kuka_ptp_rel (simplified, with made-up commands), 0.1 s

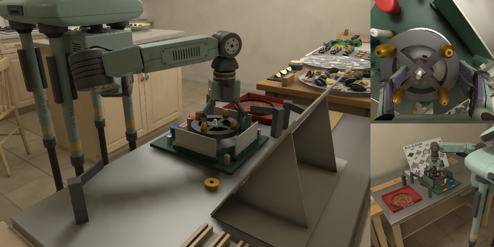R joints 51 109 -77 110 -68 95 -76, 661 61 72, 0 0 -100, 67 75 0, 99. Torso joints 553. Base. Camera 1114 -643 445, -60 70 -40, 76 64 -2

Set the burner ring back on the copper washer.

PTP_REL {A1 -0.05, A2 -0.01, A3 -0.08, A4 -0.06, A5 -0.02, A6 -0.02, A7 -0.03}
GRIP(111.7)
